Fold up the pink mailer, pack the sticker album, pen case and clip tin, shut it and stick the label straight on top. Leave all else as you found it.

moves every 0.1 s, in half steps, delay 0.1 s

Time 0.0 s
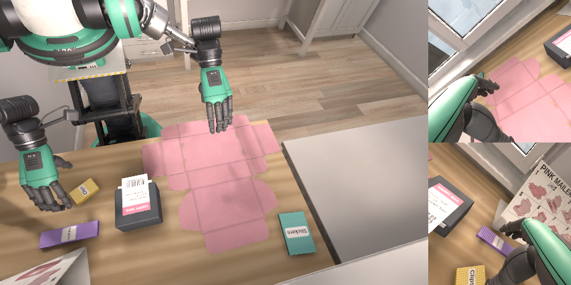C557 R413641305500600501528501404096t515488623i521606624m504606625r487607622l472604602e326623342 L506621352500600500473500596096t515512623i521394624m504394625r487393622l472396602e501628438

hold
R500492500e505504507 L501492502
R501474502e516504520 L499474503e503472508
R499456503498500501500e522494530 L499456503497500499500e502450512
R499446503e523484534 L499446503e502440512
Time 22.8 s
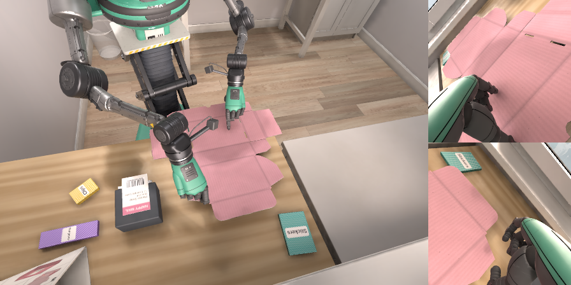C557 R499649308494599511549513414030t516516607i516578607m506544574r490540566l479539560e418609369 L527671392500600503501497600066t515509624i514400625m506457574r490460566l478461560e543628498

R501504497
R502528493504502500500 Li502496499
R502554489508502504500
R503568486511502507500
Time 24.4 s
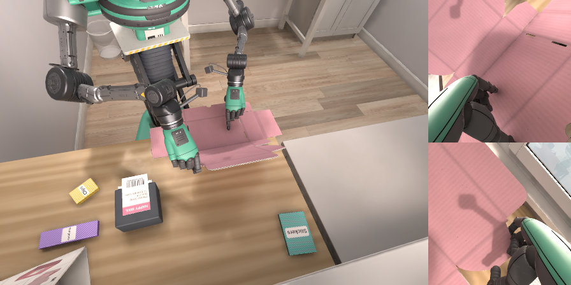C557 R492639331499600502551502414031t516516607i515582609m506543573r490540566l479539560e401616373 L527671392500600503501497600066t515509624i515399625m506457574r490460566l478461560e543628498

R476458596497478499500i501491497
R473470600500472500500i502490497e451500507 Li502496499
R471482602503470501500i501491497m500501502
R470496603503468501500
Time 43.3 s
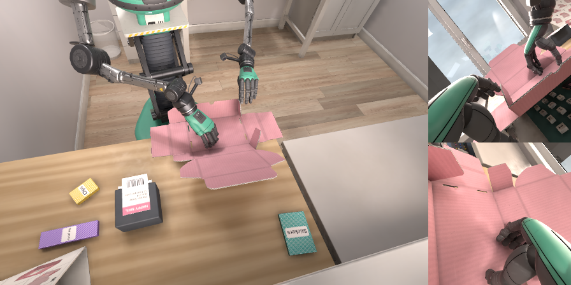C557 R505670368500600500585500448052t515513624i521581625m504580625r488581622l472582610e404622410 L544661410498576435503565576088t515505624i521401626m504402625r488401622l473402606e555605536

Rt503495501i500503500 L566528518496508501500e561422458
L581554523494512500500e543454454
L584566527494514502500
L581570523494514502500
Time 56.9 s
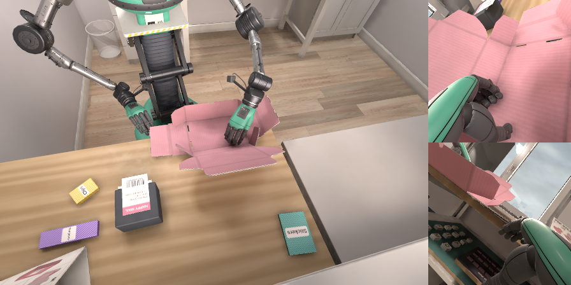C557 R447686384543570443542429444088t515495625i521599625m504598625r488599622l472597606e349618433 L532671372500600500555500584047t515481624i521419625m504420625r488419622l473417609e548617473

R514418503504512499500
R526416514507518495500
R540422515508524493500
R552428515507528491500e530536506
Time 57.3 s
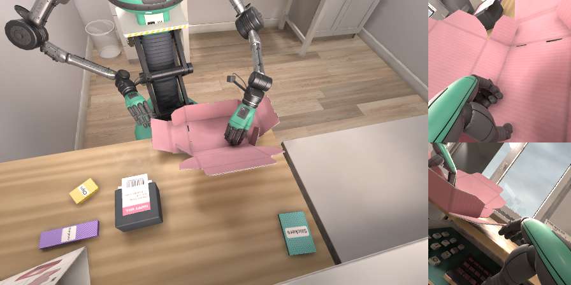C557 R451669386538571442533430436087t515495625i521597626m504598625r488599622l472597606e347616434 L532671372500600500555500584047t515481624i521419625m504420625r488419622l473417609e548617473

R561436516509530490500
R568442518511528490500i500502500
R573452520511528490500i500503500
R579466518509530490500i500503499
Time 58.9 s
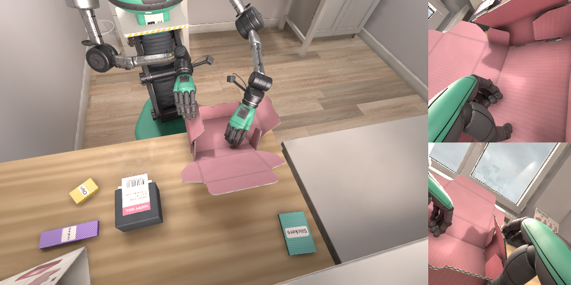C557 R494653383512584448505447415090t514494624i520599625m504599625r488599622l472598606e402639437 L532671372500600500554500584047t515481624i521419625m504420625r488419622l473417609e548617473

R509516514521494516500t503504501
R503510508512496509500t500500501
Rt499499500i502495501
Ri502494501
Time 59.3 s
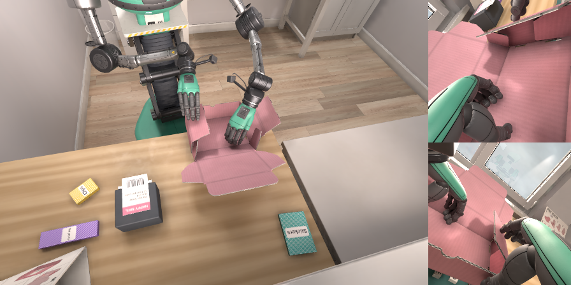C557 R495654385507589456511455411090t516496625i521603625m504599625r488599622l472598606e404639437 L532671372500600500554500584047t515481624i521419625m504420625r488419622l473417609e548617473

Ri502493501
Rt499499500i501492502 L505506507
Ri501491502 L507476508
L513442506499502498500
Ri500492502 L518412502497506497500t500502500
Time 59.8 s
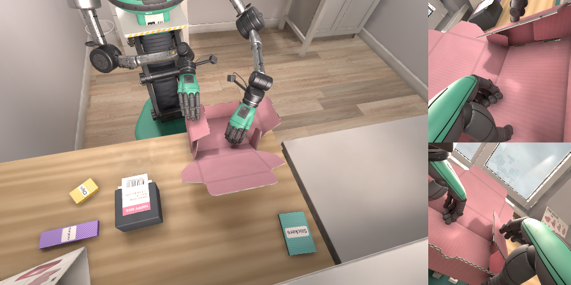C557 R495654385507589456511455411090t515495625i522601625m504599625r488599622l472598606e404639437 L533668373501600501555499584050t515485624i521419625m504420625r488419622l473417609e550616474

Ri500492502 L522418501496514495500
L528438494492522495500
Ri500492501 L533462490491528493500
L533476490490532491500
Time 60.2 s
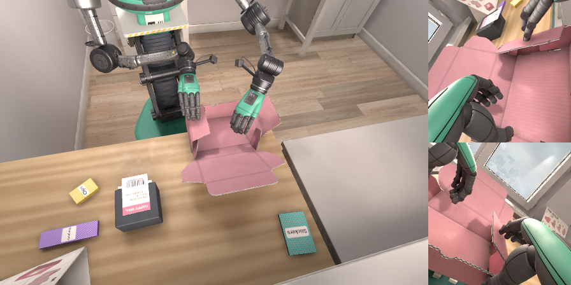C557 R495654385507589456511455411089t515495625i522600625m504599625r488599622l472598606e404639437 L539653372504600495564501577051t515486624i521420625m504420625r488419622l473417609e553611473

Ri500492501 L531484491488532491500
L531488491488530491500
L529490492488530491500
Ri499492501 L530490489488530491500
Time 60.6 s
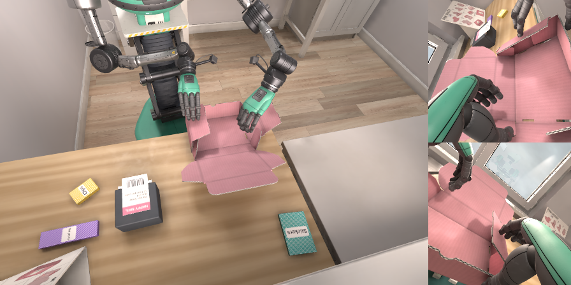C557 R495654385507589456511455411089t515495625i522599625m504599625r488599622l472598606e404639437 L545650369509599486580502560051t515486624i521420625m504420625r488419622l473417609e554608470

L528492490490528491500
L523492492493524492500
L515494494494516496500
L508498497497508499500
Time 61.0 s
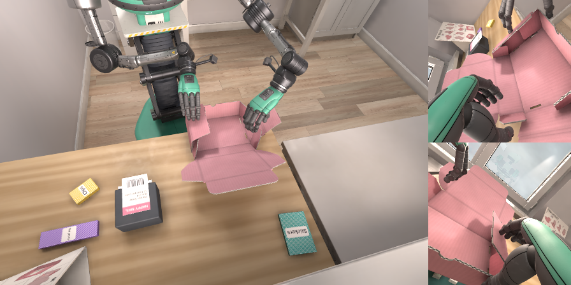C557 R495654385507589455511455411089t515495625i521598625m504599625r488599622l472598606e404639437 L551648367511597477590500543051t515486624i521420625m504420625r488419622l473417609e553605466

Ri500493502
L500500500
hold
hold
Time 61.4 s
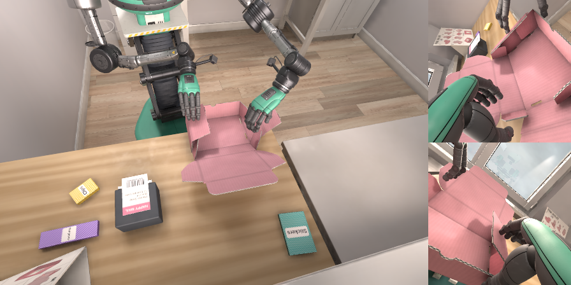C557 R495654385507589456511455411089t515495625i521599625m504599625r488599622l472598606e404639437 L551648367510597476591500541051t515486624i521420625m504420625r488419622l473417609e553605466

hold
L499498503
Ri500492501
L501498502
hold
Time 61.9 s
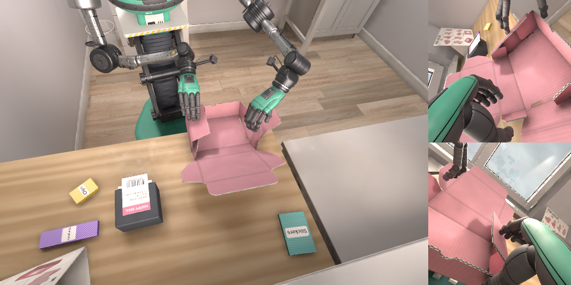C557 R495654385507589455511455411089t515495625i521598625m504599625r488599622l472598606e404639437 L551647367510597476591500541051t515486624i521420625m504420625r488419622l473417609e553605466

Ri500492501
L500502500t500497500i500503500m500502500r500503500l500503500
L503512497t500492500i500508500m500508500r500508500l500509500
L505526492t500498500i500501500m500500501r500505500l500505500
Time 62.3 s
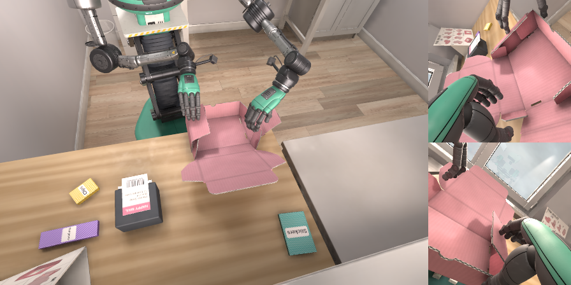C557 R495654385507589455511455411088t515495625i521598625m504599625r488599622l472598606e404639437 L552648367510597477591500542046t515484624i521423625m504422625r488422622l473420609e553605466

L505532490t501493499i500503500m500501500r500505500l500505500
L505532490t500498500i500503500m500503500r500503500l500503500
L507530491t500496500r500505500l500504500
Ri500493502 L505528492t500497500i500505500m500505500
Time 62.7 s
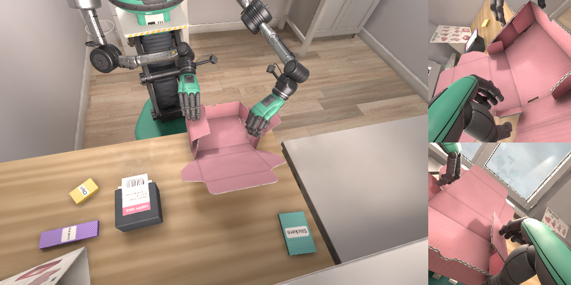C557 R495654385507589455511455411088t515495625i521598625m504599625r488599622l472598606e404639437 L553655365510597477591500541037t515479624i521427625m504426625r488428622l473426609e550606463

L504518494t500499500i500501500m500501500
Lt500494499i500503500m500501500
R499506503i500493501 Lt500499500m500502500
Lt500497500m500501500
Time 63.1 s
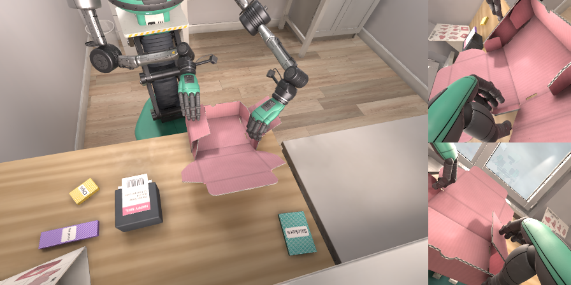C557 R495654385507589455511455411089t515495625i521599626m504599625r488599622l472598606e404639437 L553657364511597476591500542030t515475624i521430625m504428625r488430622l473428609e549606461

Lt500495500i500503500m500495500
Lt500492500i501508498m500492502
Lt501487498
Ri500492501 Lt502487497i501507498m500492501
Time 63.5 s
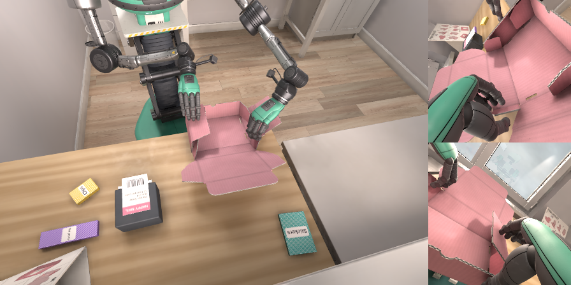C557 R495654385507589456511455411089t515495625i521599625m504599625r488599622l472598606e404639437 L553657364511597476591500542023t515468624i522437624m504422627r488430622l473428609e549606462

Lt502486497i500507498m500492501
Lt502488497i500507498
Lt502489497i499507497m500493500
Lt502487495i499507497m500494499
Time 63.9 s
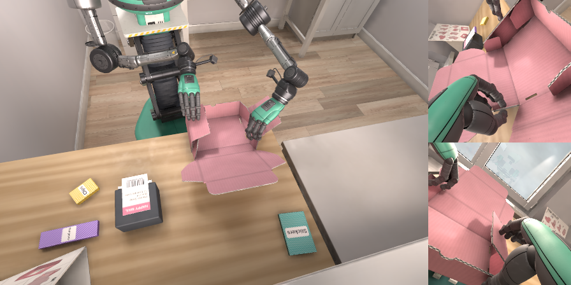C557 R495654385507589456511455411089t515495625i521598625m504599625r488599622l472598606e404639437 L553657364511597476591500542013t517456621i522441623m504414627r488430622l473428609e549606462

Lt502486494m500494499
Lt501486493m500494499
Lt501485493m500494499
Li500507498m500494499
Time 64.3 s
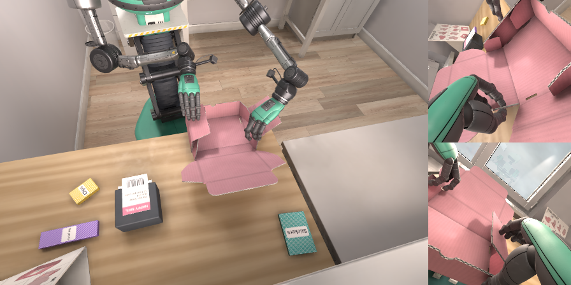C557 R495654385507589456511455411089t515495625i521598625m504599625r488599622l472598606e404639437 L553657364510597476591500541015t517453621i522440623m504406626r488429622l473428609e549606462

Lm500494499
Ri499493502
R499504503500500500500t500498500i499495502m500502500r500502500l500503499 L501500502
R498500501496502495500i499496502 L499504503
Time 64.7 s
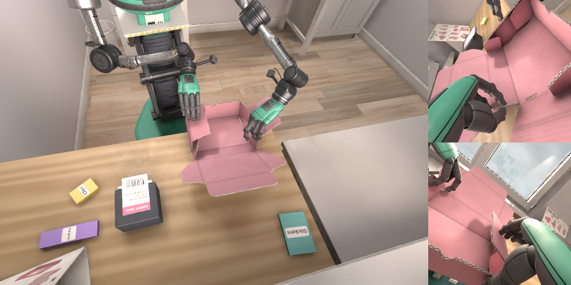C557 R495654385508589455511455412089t515494625i521598626m504599625r488599622l472598606e404639437 L553657364510597476591500541017t517452620i523439623m504400625r488429622l473428609e549606462

R497496499492504490500 L498508507501498497500
R494492502488504485500 L493510515502498495500
R492492503486504486500i501498500 L486514524505498490500
R493496505488502491500i501499500 L483520530507496489500e518512536
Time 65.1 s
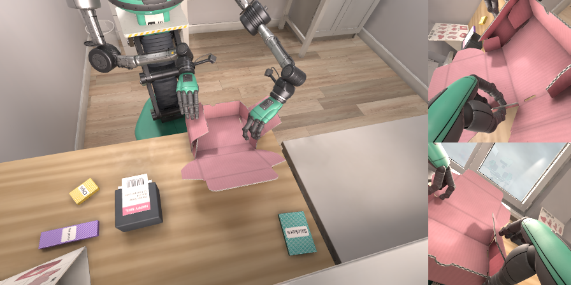C557 R494652385514584448504447415091t515493624i520597627m504600625r488601622l472600605e402640438 L552658367514596477591497542017t516452620i523439623m504400625r488428622l473428609e551608465

R497498503492502495500t500501500i501502500r500498500 L484522531507496489500t503486493
Rt500507501i501501500m500498500r500495500l500496502 L485526529507496489500i499506498
Rt500507502 L486528526507496489500
Ri501497500 L486530524509496488500
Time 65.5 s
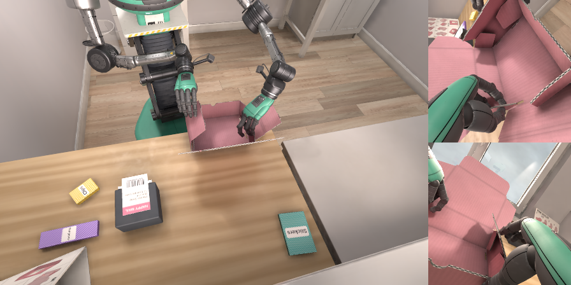C557 R494652385515582445502444417089t515495625i520600626m504599625r488597622l472597606e401640438 L549661373522596481589488545017t516451620i522438623m504400625r488429622l473428609e554610472

Rm500498500r500498500l500498501 L486532520508496486500t502487494i500508498r500501500
Ri500496501 L487534516508498486500
Rt501502500 L485532512510500488500t502486493
Rt501501500i500499500 L481534507512506487500
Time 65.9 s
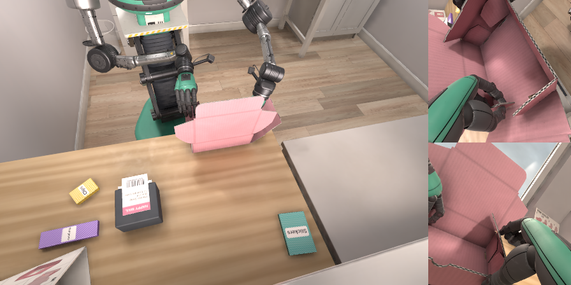C557 R494652385515582445502444417086t515496625i520598626m504597625r488595622l472596607e401640438 L546666376531594486587478545017t517450620i523436624m504400625r488430622l473428609e554611474

Rt501500500i500498500m500501500 L482534502513508489500
Ri501500500 L489530504
Rr500499500 L495522504
Rt500500499 L498520507504502499500i500505499
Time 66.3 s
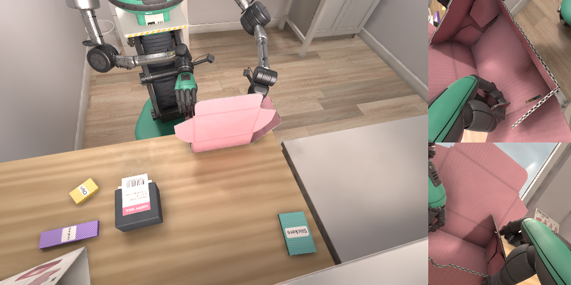C557 R494652385515582445502444417088t515496625i520598626m504598625r488595622l472595607e401640438 L544668376535593489587473541017t516451620i523437624m504401625r488430622l473428609e552611471

Rt500499500
R502500495t500499500i501501500
R505500483504498500500t500499500m500501500r500502500l500502499
R509500471509496501500t500498500i500503500m500503500r500506500l500504498
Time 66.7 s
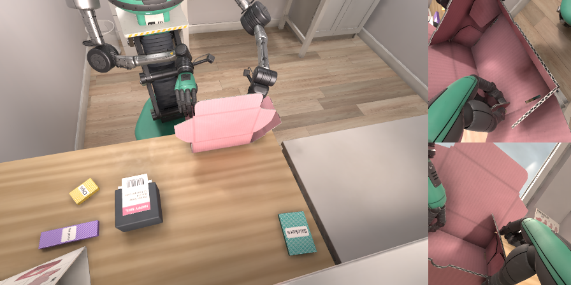C557 R494652384516582446502445417091t515493625i521600626m504598625r488594622l472596607e401640438 L544668376535593489587473541017t515451620i523436624m503401625r488430622l473428609e552611471

R512502468510498505500t500498500i500503500m500504500r500508500l500506497
R513502472511498507500r500507500
R517506477517496511500t501502501
R518510480523494517500t502504501i501501500e531488480
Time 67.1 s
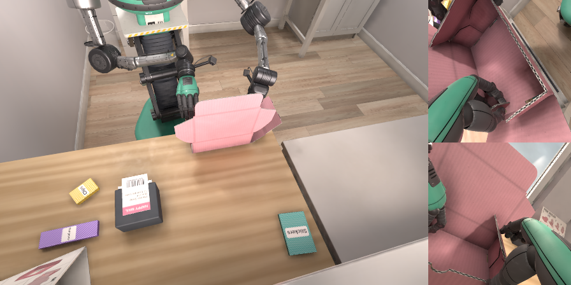C557 R496652379513588454506453412096t513488623i520603625m504602625r488603622l472600604e405639435 L544668376535593489587473541017t515451620i523436624m503401625r488430622l473428609e552611471

R516512486527494520500t503503501i501498501r500498500l500499500
R512514487528496519500t503508503i501494502m500498500r500493500l500496502
R509514488529498515500t502511503i501492502m500497500
R504514488528500511500t502508502i501495501m500498500
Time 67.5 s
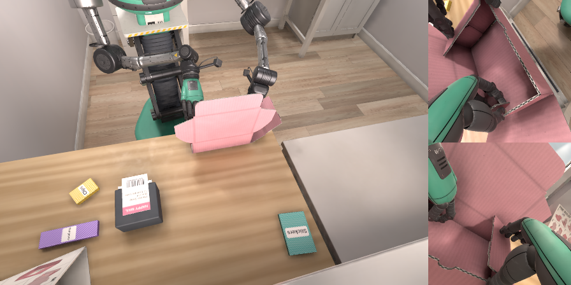C557 R498654378502596472515472405095t513490623i521600626m504601625r488597622l473596606e412636432 L544668376535593489587473541017t515451620i523436624m503401625r488430622l473428609e552611471

R500514489526500507500t502506502i500496500m500498500r500497500l500499500
R498512490525500506500t502504502i500498500m500499500
R496506495527502505500t502503502
R496504500530502506500m500500501e518486480
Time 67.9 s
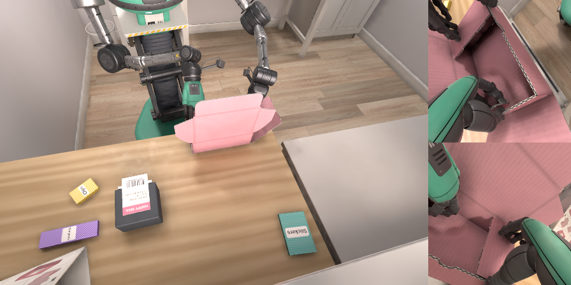C557 R498654377499599488516488402092t514492624i521598626m504600624r488595622l473592608e416634431 L544668377535593489587473541018t515451620i523436624m503400625r488430622l473428609e552611471

R497506499523502504500m500498502r500499500l499502499
R497510499i500501500m500497501r500501500l499504498 Lm501499501
Ri500500499r500499500l499503499 L500520504m502499501
Rl499503499
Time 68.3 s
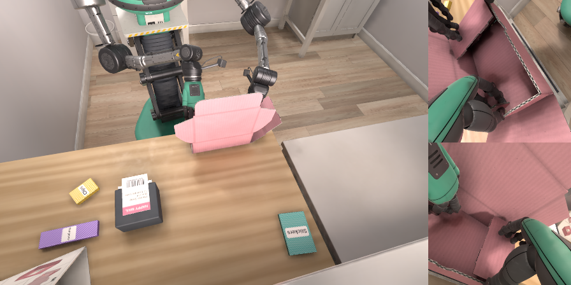C557 R498654378498600496515496401094t515492624i521598626m504602624r488595622l473592608e417633429 L544668376534593489587473541017t515451620i523436624m504401625r488430622l473428609e552611471

Rt500501500 Li500504499m503498500
R496510500507498502500
R490506502515488499500 Lm503497500
R485502506518478498500t500501500e470500483
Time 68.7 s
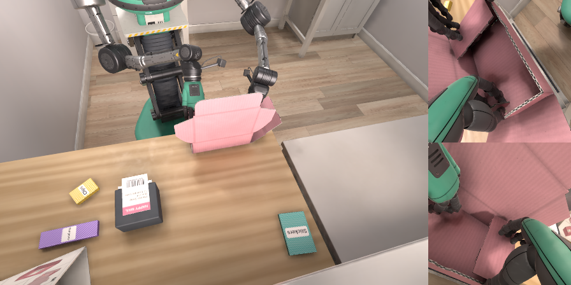C557 R498653378498600499519499402094t515492624i521597625m504604624r488594622l472594607e416633429 L544668376534593488587473541017t516450620i524435624m505401625r488430622l473428609e552611471

R487504505515484499500i500503500m500499501r500509500l500508496e475498484
Rt500499500i500503501
Ri500503501m499498502
Ri500502500m499497502
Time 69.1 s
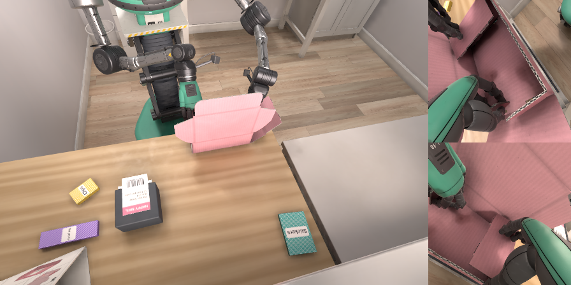C557 R496653379499600503526503404096t515491624i521602626m504605624r488602622l473600604e413633426 L544668376534593488587473541017t516450620i524435624m505400625r488430622l473428609e552611471

R497508499504498500500t500505501i500496500m500494502r500497500l500496502
R494508500504488500500t500511501i500491500m500488501r500491500l500491504e479496484
R489506500505478502500t500512500m500488500r500489500l500490504e462488467
R487506500505468502500t500509499m500488500r500489500l500490503e454480455
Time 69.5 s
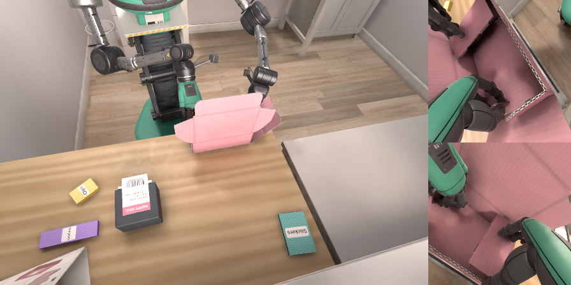C557 R495652379499600503534504406080t515501625i521592627m504600625r488594622l473593608e409632423 L544668376534593488587473541017t516450620i524435624m505400625r488430622l473428609e552611471

R487506499506464504500t500508499i500495498m500487500r500489500l500492501e454482462
R488504496506462504500t500511500i500491500m500487501r500489500l500493500e468492482
R490504495505462502500t500506500i500490500m500487501r500490500l500495500e476498494
R490504495505462502500t500505500i500495500m500488500r500495500l500496500e476498494
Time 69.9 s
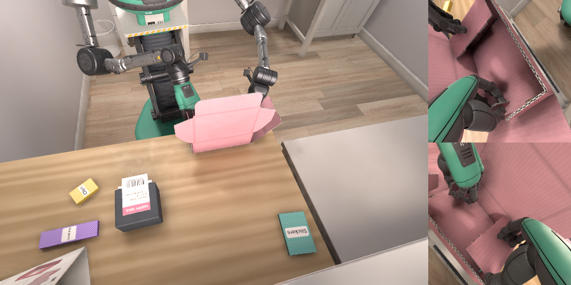C557 R493652378496600504558506419059t515512624i521584626m504588625r488581622l473583609e402629418 L544668376534593488587473541017t516450620i524435624m505400625r488430622l473428609e552611471

R490506497505460502500t500503500i500496500m500494500r500497500
R492506495503460501500t500503500i500496500m500495500
R493506494502462499500t500503500m500495500
R495506493502462499500t501510499i500495499m500497500
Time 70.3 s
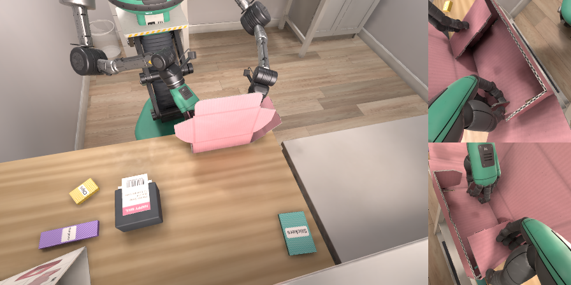C557 R491652378495600504578506438050t515515624i521579626m504580625r488579622l473581609e397628415 L544668376534593488587473541017t516450620i524435624m505401625r488430622l473428609e552611471

R497508491500462500500t502522496i500489498m501494499
R498508490500460500500t502526494i500486498m501493499
R499508492501460497500t499493501i500503501m500500501
R499508492501462497500i500509502m500503502
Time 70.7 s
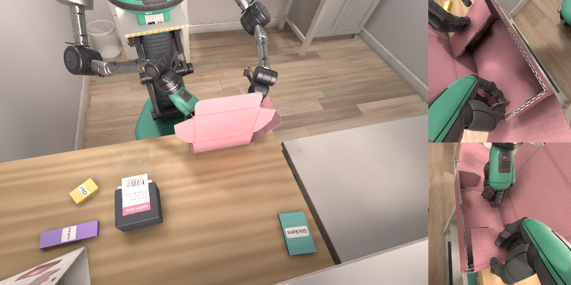C557 R491653376495600502593505463020t516535621i521568624m504573624r488578622l473581609e395625412 L544668376534593488587473541017t516450620i524435624m505401625r488430622l473428609e552611471

R498508490501462497500i500513501m500505502
R500508489499462498500i500509501m500505502
R502508489499462498500i500504500m500506502
R502510489501462497500i500499500m500506502
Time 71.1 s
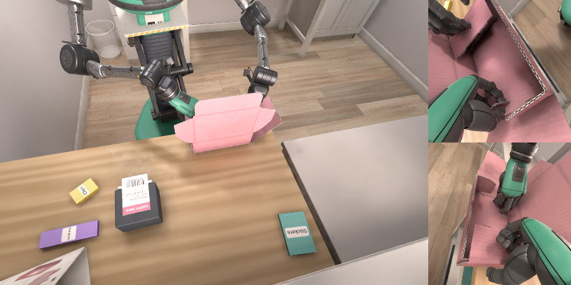C557 R491653374497600500599503490047t515517624i521581626m504575625r488578622l473581609e395622410 L544668376534593488587473541017t516450620i524435624m505401625r488430622l473428609e552611471

R502510489501462497500i500496500m500507502
R501508491501468497500i500497500
R502508493501474497500m500506501
hold
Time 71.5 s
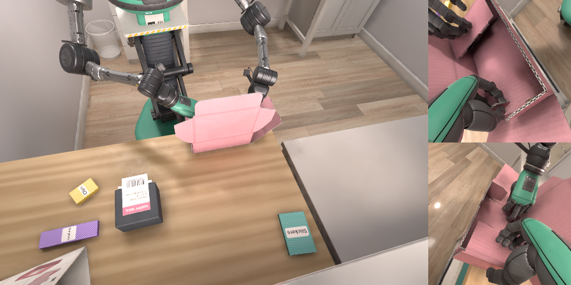C557 R492654372501600500599499514047t515516624i521578626m504579626r488578622l473581609e397620407 L544668376534593488587473541017t516450620i524435624m505401625r488430622l473428609e552611471

R501506497501494502500
hold
Rm500502501
R500506496499500498500t500504500i500496499m500498500r500496500l500496500
